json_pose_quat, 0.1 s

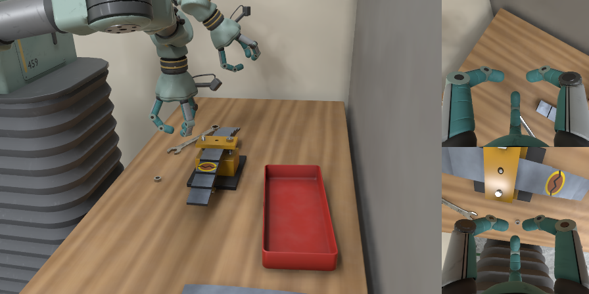R 390 48 964, -1 0 -100, -31 -95 0, 27, tips 0 -21 132, 19 11 133, -19 10 133. L 497 419 1039, 57 25 -78, 75 -55 37, 41, tips 0 28 133, 25 -14 133, -25 -14 133. Base. Camera 698 -824 1368, -21 87 -44, 98 21 -4
{"right": {"position": [0.390, 0.048, 0.964], "rotation": [0.002, 0.987, -0.160, -0.002], "gripper": 0.027, "thumb": [0.000, -0.021, 0.132], "index": [0.019, 0.011, 0.133], "middle": [-0.019, 0.010, 0.133]}, "left": {"position": [0.497, 0.419, 1.039], "rotation": [0.038, 0.817, 0.472, 0.328], "gripper": 0.041, "thumb": [0.000, 0.028, 0.133], "index": [0.025, -0.014, 0.133], "middle": [-0.025, -0.014, 0.133]}, "base": [0.000, 0.000, 0.000]}

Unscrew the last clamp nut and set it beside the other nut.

{"right": {"position": [0.418, 0.059, 0.964], "rotation": [0.002, 0.905, -0.426, 0.002]}, "left": {"thumb": [0.000, 0.028, 0.132]}}
